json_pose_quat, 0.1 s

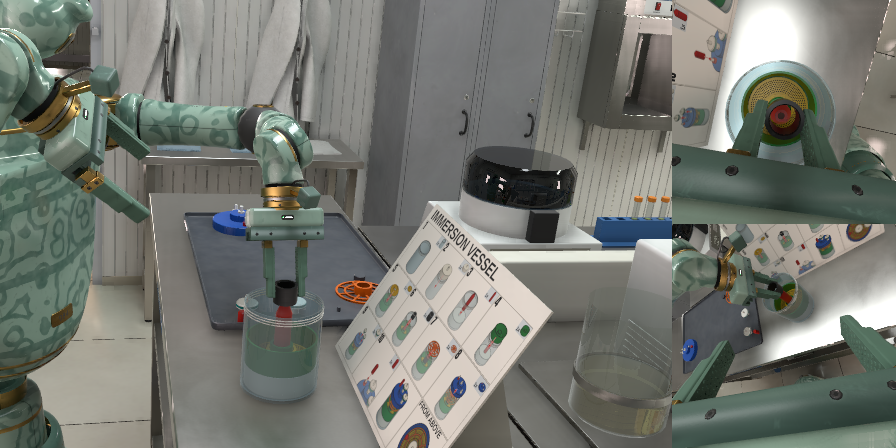R 419 -226 1241, 48 59 -66, 44 -80 -40, 110. L 551 -18 1041, 19 -30 -93, -86 -52 -1, 34. Base. Camera 899 -1082 1522, -24 92 -31, 96 28 9
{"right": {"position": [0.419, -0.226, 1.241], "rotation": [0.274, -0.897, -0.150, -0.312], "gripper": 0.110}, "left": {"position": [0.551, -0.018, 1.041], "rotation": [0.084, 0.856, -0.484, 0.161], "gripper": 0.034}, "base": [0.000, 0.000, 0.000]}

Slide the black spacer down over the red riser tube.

{"left": {"position": [0.551, -0.017, 1.023], "gripper": 0.024}}
